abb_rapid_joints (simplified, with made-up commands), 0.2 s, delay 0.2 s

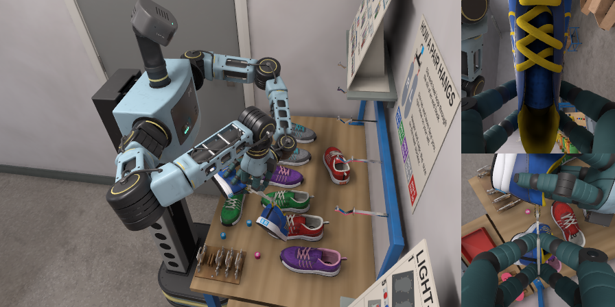R joints 128 61 -111 116 117 -92 -12, 393 -222 1154, -6 9 -99, 43 90 5, 0, tips 19 -6 131, 19 7 131, -19 7 130, -19 -6 130. L joints 84 10 -109 84 9 54 64, 303 -186 1098, -62 -78 -4, 4 1 -100, 30, tips 18 23 129, 19 -23 129, -19 -22 129, -19 23 129. Torso joints 766. Base. Camera 542 -817 1835, -25 69 -67, 96 24 -12
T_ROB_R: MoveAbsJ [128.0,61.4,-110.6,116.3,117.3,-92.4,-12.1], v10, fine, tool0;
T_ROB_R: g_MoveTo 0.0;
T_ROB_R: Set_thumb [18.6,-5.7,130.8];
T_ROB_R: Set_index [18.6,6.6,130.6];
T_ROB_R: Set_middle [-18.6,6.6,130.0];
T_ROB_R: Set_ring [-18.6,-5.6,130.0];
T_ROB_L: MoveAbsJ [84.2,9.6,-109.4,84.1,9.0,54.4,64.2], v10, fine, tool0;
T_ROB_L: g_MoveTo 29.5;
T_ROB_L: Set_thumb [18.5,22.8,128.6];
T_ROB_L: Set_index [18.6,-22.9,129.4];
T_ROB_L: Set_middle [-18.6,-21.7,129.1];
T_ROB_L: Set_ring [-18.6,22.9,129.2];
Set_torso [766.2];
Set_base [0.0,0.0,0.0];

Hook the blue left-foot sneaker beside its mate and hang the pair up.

T_ROB_R: MoveAbsJ [128.0,61.4,-110.6,116.5,117.2,-92.3,-12.0], v10, fine, tool0;
T_ROB_R: Set_thumb [18.6,16.8,117.8];
T_ROB_R: Set_index [18.6,-30.5,101.5];
T_ROB_R: Set_middle [-18.6,-30.5,99.9];
T_ROB_R: Set_ring [-18.6,29.4,101.0];
T_ROB_L: MoveAbsJ [82.5,9.4,-108.6,82.8,0.5,51.3,43.7], v80, fine, tool0;
T_ROB_L: g_MoveTo 14.7;
T_ROB_L: Set_thumb [18.8,4.9,122.3];
T_ROB_L: Set_index [18.6,9.2,113.3];
T_ROB_L: Set_middle [-18.6,9.0,114.0];
T_ROB_L: Set_ring [-18.6,-9.4,114.2];
Set_torso [767.2];
Set_base [-0.2,0.0,0.0];
